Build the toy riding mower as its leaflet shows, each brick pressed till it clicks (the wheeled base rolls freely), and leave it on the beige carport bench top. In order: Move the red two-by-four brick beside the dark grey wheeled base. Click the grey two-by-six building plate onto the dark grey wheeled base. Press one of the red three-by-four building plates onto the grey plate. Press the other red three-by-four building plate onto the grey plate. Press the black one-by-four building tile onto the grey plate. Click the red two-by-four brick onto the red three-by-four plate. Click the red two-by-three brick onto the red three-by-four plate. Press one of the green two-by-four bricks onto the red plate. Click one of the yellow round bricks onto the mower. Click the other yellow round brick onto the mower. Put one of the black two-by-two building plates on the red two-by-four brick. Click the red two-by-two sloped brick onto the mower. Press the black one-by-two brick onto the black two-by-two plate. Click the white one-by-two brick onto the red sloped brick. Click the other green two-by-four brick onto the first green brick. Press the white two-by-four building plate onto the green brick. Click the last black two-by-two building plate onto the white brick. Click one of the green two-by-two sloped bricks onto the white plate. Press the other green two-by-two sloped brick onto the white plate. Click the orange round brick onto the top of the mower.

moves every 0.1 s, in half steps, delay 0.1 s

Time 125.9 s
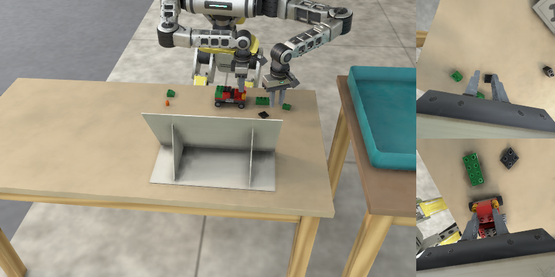C540 R529718588500600500485500401030e457661600 L560715554500600500405500470026e618650595

R498494501
hold
hold
hold
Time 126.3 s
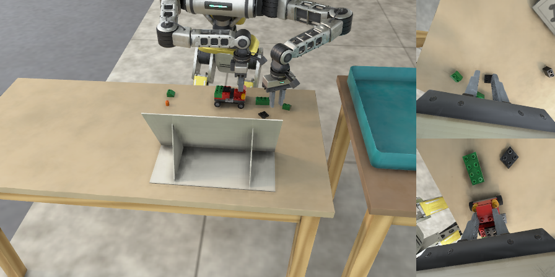C540 R528717589500600500485500401030e457661600 L560715554500600500405500470026e618650595

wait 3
R499502498
R497504497
R497504497
hold
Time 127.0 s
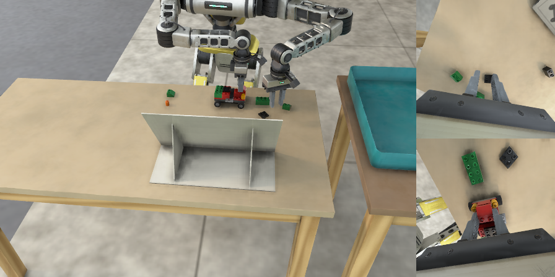C540 R528717588500600500485500401030e457661600 L560715554500600500405500470026e618650595

R501504502
R501508504
R501506502
R500506500
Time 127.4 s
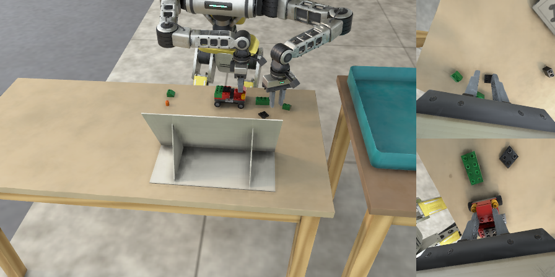C540 R528718588500600500485500401030e457661600 L560715554500600500405500470026e618650595

R500514500
R498522501
R498520501
R498518501
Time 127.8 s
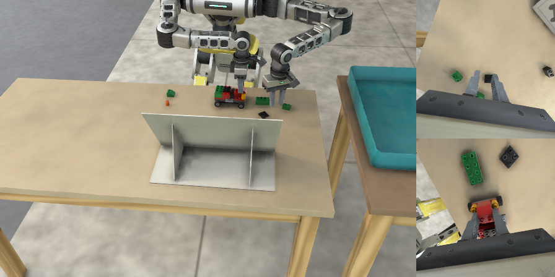C540 R528719588500600500485500401030e457662600 L560715554500600500405500470026e618650595

hold
hold
R498510501
R498502501501500502515
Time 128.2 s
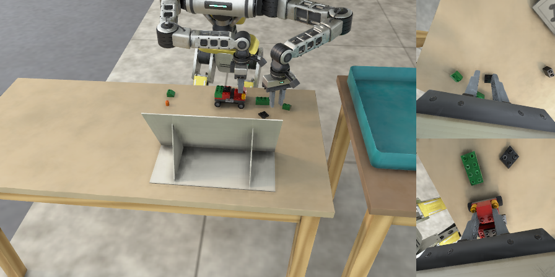C540 R528719588500600500485500401030e457662600 L560715554500600500405500470026e618650595

R498500501501500502512
hold
hold
R498494501 L493500496500502500530
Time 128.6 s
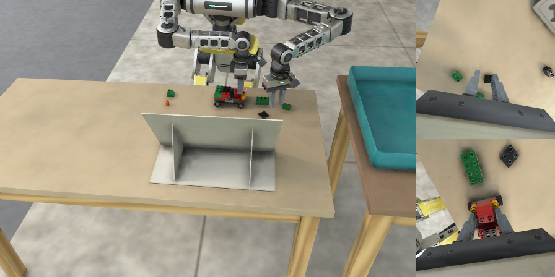C540 R528719588500600500485500401042e457661600 L560715554500600500405500470026e618650595

R481462499500504500500 L453500479500518500500
R458432497500510500500 L409500462500536500500e427488436
R419446492500518500500 L389500455500542500500
R388478490500526500500 L390504452500542500500
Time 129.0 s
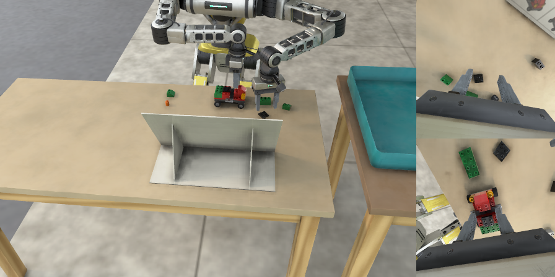C540 R521709588500600500480500402042e452657600 L546715548500600500401500487056e610649588

R373498490502528499500 L391514454500542500500
R371506490502530499500 L391522456498544501500
R373510490500530500500 L398538457498544501500
R373514490500528500500 L409552462498540501500
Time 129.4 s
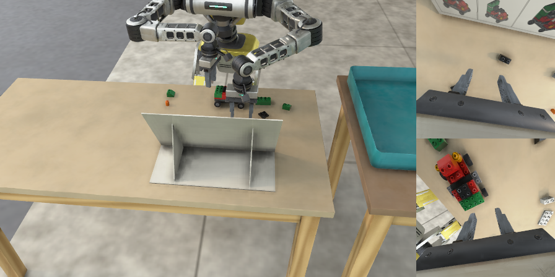C540 R490709585501600500456500410042e422657608 L520719537500600500403500524056e581652573

R373516490501528502500 L446546477499524502500
R374518492501530502500 L483528492
R376520491501530502500
R384522491501526502500 L502504499500500500500
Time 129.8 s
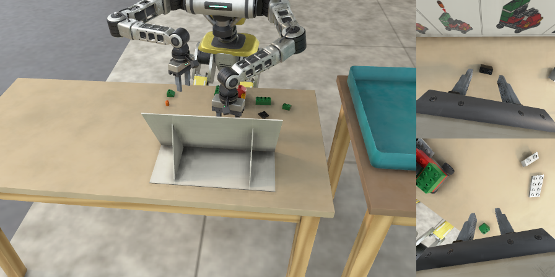C540 R462713583500600500437500422042e402659623 L513726534500600500406500534056e573656572

R428514494500516500500
R477504498
hold
hold
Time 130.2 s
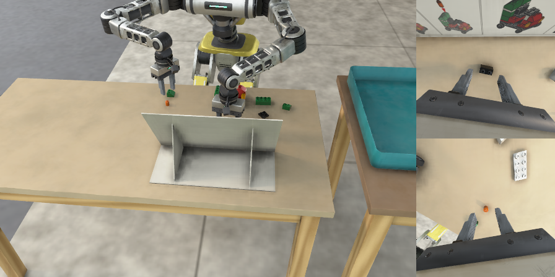C540 R453715582500600500432500427042e397659628 L513726534500600500406500534056e573656572

hold
hold
L500514500500502500500
L498528501
L498530501
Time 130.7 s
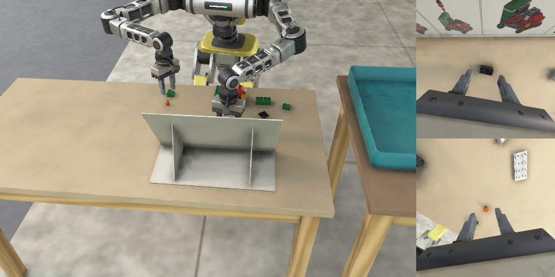C540 R453715582500600500432500427042e397659628 L513728534500600500406500535056e572658572

L500526500
L500518500
L500510500500500500460
L500504500500500500460
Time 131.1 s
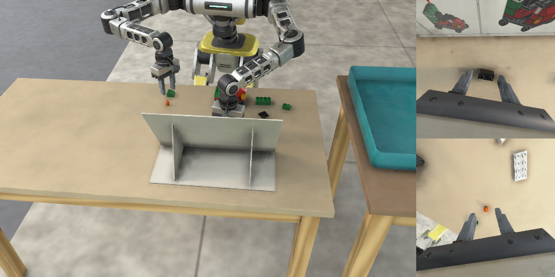C540 R453715582500600500432500427042e397659628 L513733534500600500406500535055e571660572

L500502500500500500460
hold
L501494504500504500500
L500458525500526500500
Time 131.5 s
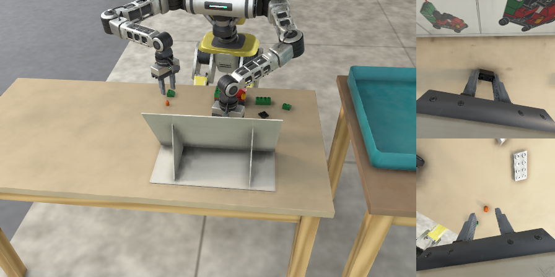C540 R453715582500600500432500427042e398659628 L513733534500600500406500535030e571660572

L499422550500548500500
L500416577500562500500
L500430595500572500500
L501446607502576499500e533466508
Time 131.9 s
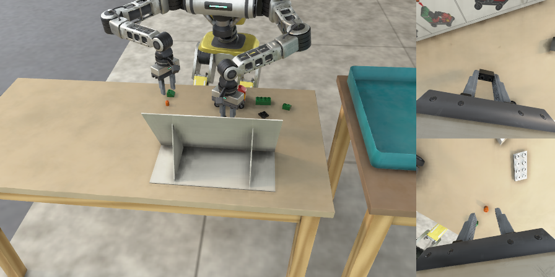C540 R453715582500600500432500427042e398659628 L513718547500600499426500567030e580651573

L499458614502576499500e522470507
L498470616502574499500e514480505
R502502493500498500514 L501480620502574499500e503484503
R514498459500488500500 L501492620502576499500e494494500
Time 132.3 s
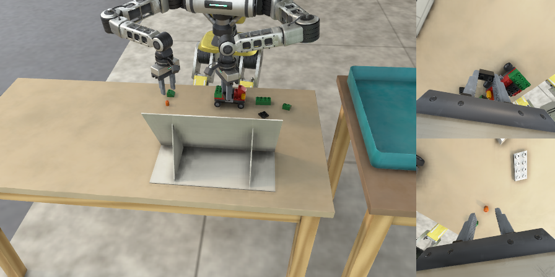C540 R453715582500600500432500427042e398659628 L512711568500600499467500595030e584646574

R525498423500476500500 L501504614502570499500e482502496
R531502405500470500500 L500512570502544499500
R530506403500470500500 L500512525
R531512405500470500500 L499508504
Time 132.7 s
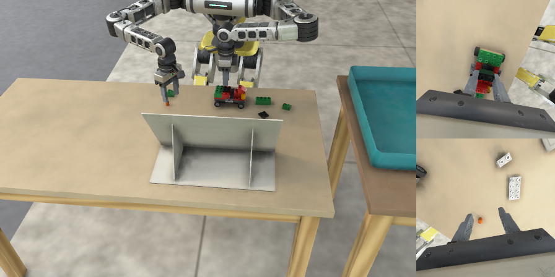C540 R459715565500600500446501416056e410659615 L512711590500600500515500599030e582646574

R529522407498470501500 L500502500500500500500
R527540414498468501500
R524550427498470501500
R514542457498482501500
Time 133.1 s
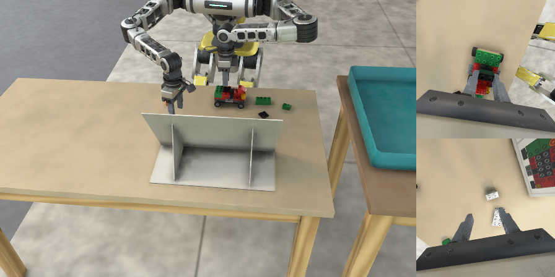C540 R465721546500600501467501406056e428662606 L512711591500600500515500599030e582646574

R504526484
R499512496
hold
hold
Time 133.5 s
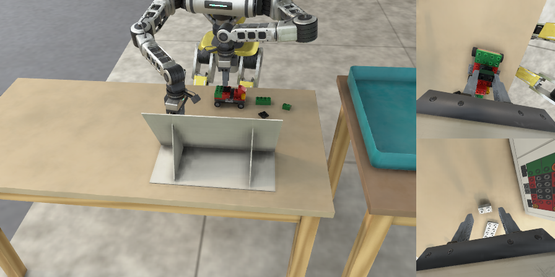C540 R466726543500600500472500404056e431663605 L512711590500600500515500599030e582646574

hold
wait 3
R501514502 L494508500
R501526502 L491516498500502500500
R500530500 L495518497
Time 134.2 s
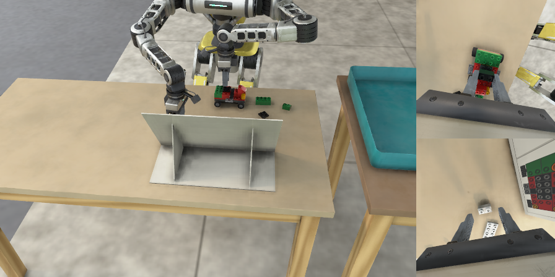C540 R466727543500600500472500404056e431664605 L512712590500600500515500599030e581647574

R500524500 L500516500
R501518502 L504512501
R500510500 L504508501
L504506501
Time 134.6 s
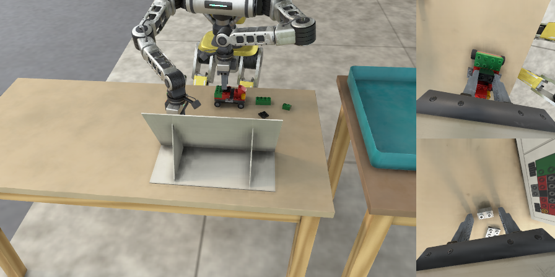C540 R466733543500600500472500404056e432667605 L511716590500600500516500599030e581649573

L505508503
L502506501
L500508500
L498512501
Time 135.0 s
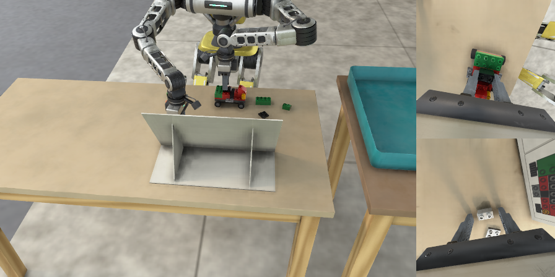C540 R466733543500600500472500404056e432667605 L512716590500600500516500599030e581649574

L500518500
hold
hold
hold
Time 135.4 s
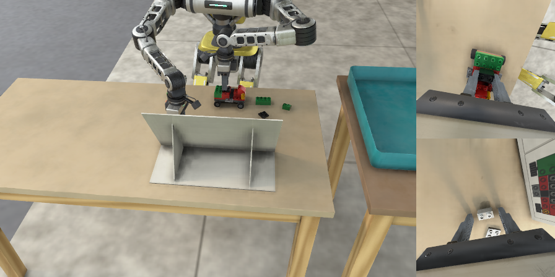C540 R466733543500600500472500404056e432667605 L511716590500600500516500599030e581649573

hold
L504506499
L504498501
L501494502
hold
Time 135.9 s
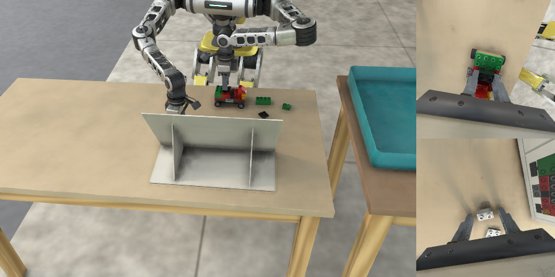C540 R466733543500600500472500404056e432667605 L512716590500600500516500599030e581649574

hold
hold
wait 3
L501502498
hold
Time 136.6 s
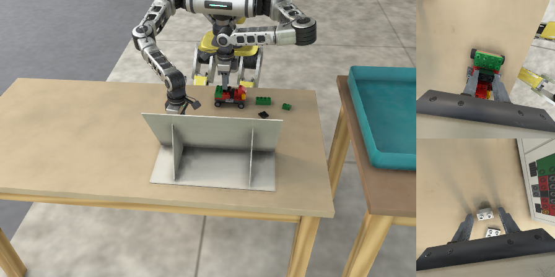C540 R466733543500600500472500404056e432666605 L512715591500600500516500599030e581649574

L502504499
hold
L500504500
L500504500
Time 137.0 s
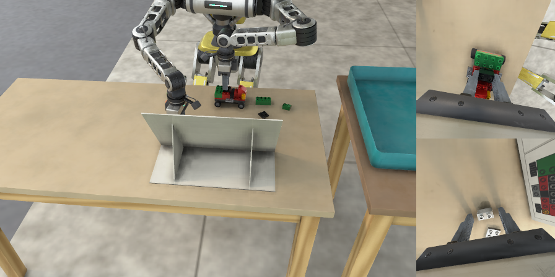C540 R466733543500600500472500404056e432667605 L512716590500600500516500599030e581649574

L500504500
L500506500
L500512500
L500516500
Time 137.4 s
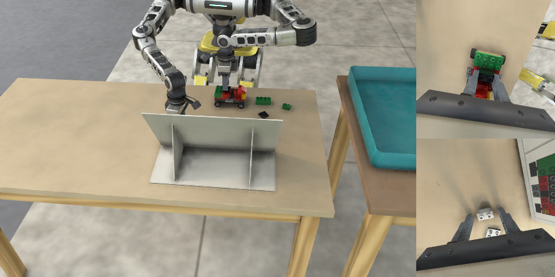C540 R466733543500600500472500404056e432666605 L512717590500600500516500599030e581650574

hold
hold
L502506499
R500502500500500500460 L502502499500500500515
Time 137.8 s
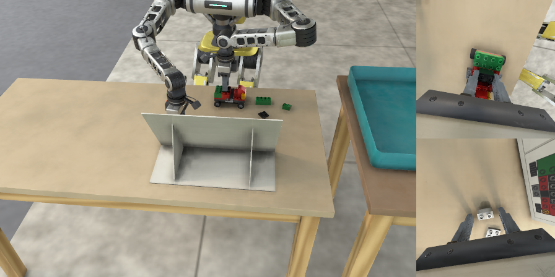C540 R466733543500600500472500404056e432667605 L512717590500600500516500599030e581650574

R500500500500500500460 L502500499500500500512
R498500501500500500460 L500500500
R500498500500500500490
R500500500500500500490 L504496499
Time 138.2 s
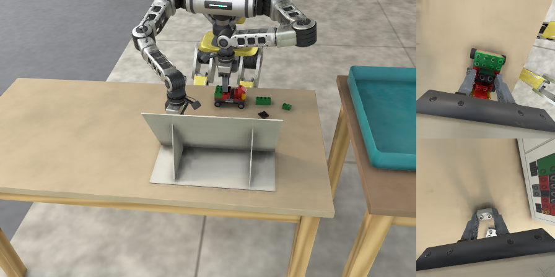C540 R466733543500600500472500404030e432667605 L512717590500600500516500599042e581650574

R500500500500500500490 L532478489500508500500
R502494501 L565460479500516500500
R523458517500498500500 L592466472500522500500
R545424536500496500500 L607484468500526500500e619490560
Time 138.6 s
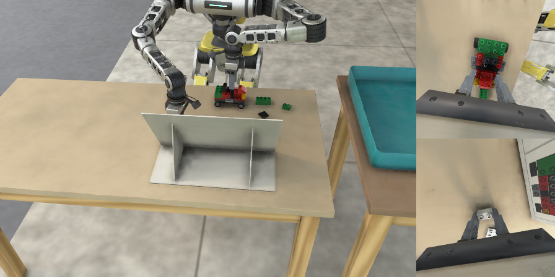C540 R468729544500600500472500404030e430665605 L525711586500600500526500597042e596647579

R564420554500494500500 L615496466500528500500e614498573
R577434565502494499500 L615502466502528499500
R585448571502494499500 L615504466501528498500
R588458574502494499500 L615508466499528498500
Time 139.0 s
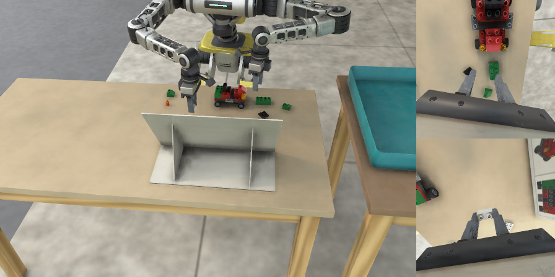C540 R484714558500600499477499403030e429658605 L550711579500600500546500589042e620648597

R590468576502494499500 L615510464500528500500
R593474577502494499500 L615512464500528500500
R595482576500494500500 L615514464499528498500
R595488576500496500500 L607516468499526498500
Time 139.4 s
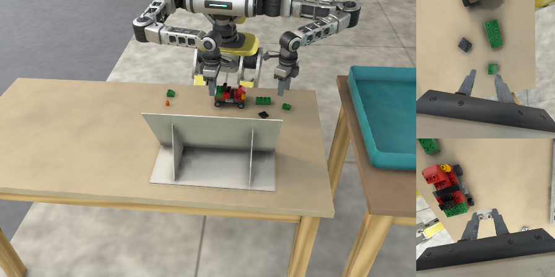C540 R502709572500600500481500402030e434656603 L572713572499600500561500579042e630650612

R595498576502496499500 L565510481500516500500
R587506572502494499500 L521502492
R553512546 L499500498499502498500
R516510514
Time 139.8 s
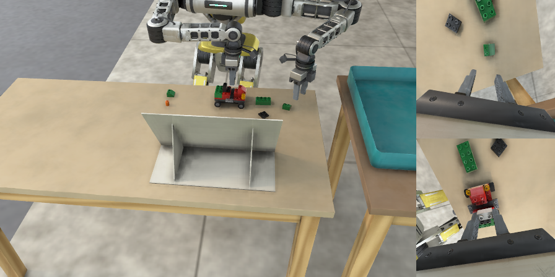C540 R521709589500600500484500401030e450657600 L584715569500600500568500573042e634652621

R500506500
hold
hold
hold
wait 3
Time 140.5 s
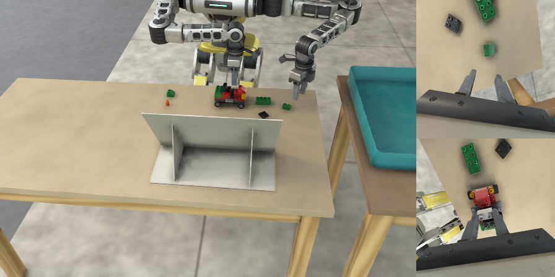C540 R521710589500600500484500401030e450657600 L584715569500600500569500573042e633652620

R501514498500498500500
R503526497
R502530499
R502526499
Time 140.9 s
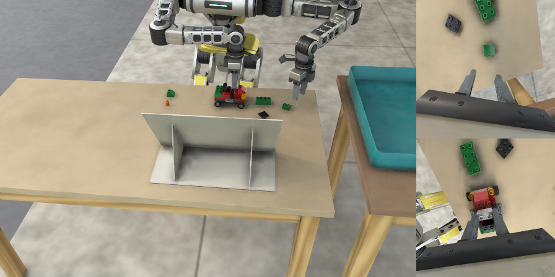C540 R522713589500600501485501401030e450659600 L584715569500600500569500573042e633652620

R502520499
R504512501
R504506501
R502504499
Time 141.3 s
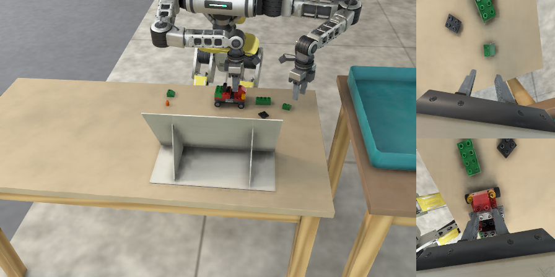C540 R522717589500600500485500401030e451661600 L584715569500600500569500573042e633652620

R501504502
R501506504
R501506502
R500504500
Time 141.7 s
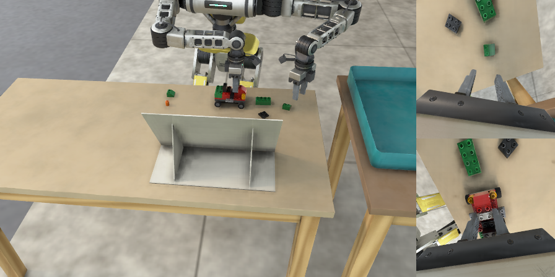C540 R523718589500600500485500401030e451661600 L584715569500600500569500573042e633652620

R500510500
R500514500
hold
hold
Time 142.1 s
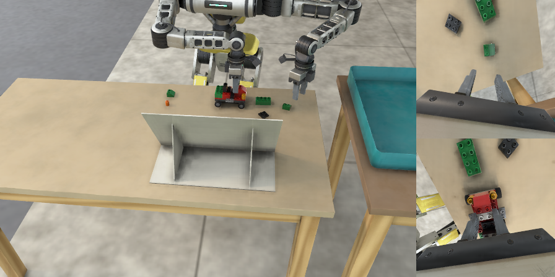C540 R523719589500600500485500401030e451662600 L584715569500600500569500573042e633651620

R498506499
R498502499500500500515
R499500498500500500512
hold
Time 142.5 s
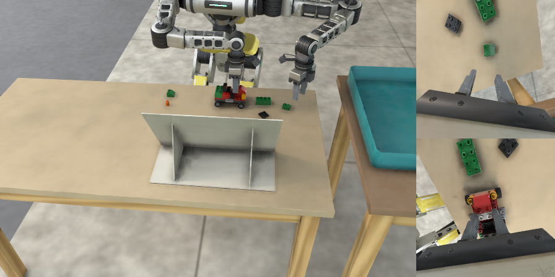C540 R523719589500600500485500401044e451662600 L584715569500600500569500573042e633652620

R501500502
R496494501500498500500
R479462499500494500500
R458434497500486500500 L493500504500506500534
